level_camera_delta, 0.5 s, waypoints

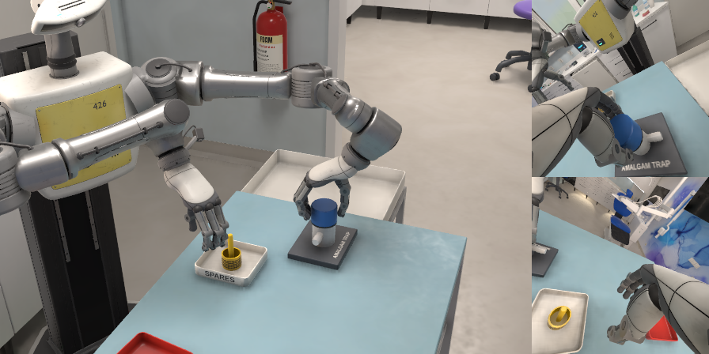R -141 764 1105, 0 100 0, 64 0 -77, 62, tips 12 12 134, 25 93 135, 6 89 135, -11 90 131. L 110 807 1249, 0 100 0, 100 0 -10, 57, tips 12 -12 134, 25 -86 135, 6 -85 135, -11 -87 131. Base. Camera 911, -1 50 87, 100 2 0

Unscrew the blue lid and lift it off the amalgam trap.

R500500500500500500465t502518500i500478500m500485500r500484500 L500505499500481500478t505450485i498528493m500515496r500506500 B500500500
